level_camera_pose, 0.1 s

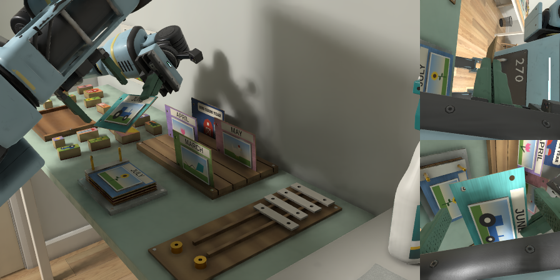R -248 299 954, 49 85 21, 61 -50 61, 110. L -149 293 932, -22 35 -91, -49 -85 -21, 1. Base. Camera 1278, -2 39 92, 100 5 0
R438575488549585521561450561110 L463573483478535409451415479001 B500500500

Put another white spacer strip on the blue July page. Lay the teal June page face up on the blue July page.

R440577489 L463573483478535409451415479000
